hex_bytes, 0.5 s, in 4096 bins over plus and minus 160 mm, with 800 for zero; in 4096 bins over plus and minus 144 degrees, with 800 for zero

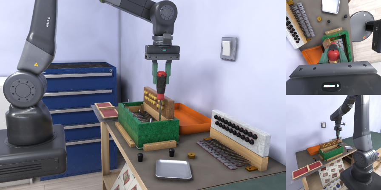R 65 151 860, -1 100 0, -99 -1 -16, 31. Base. Camera 387, 0 23 97, 100 -1 0

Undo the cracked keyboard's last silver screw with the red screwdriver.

7F1817881806805771FFF800800800
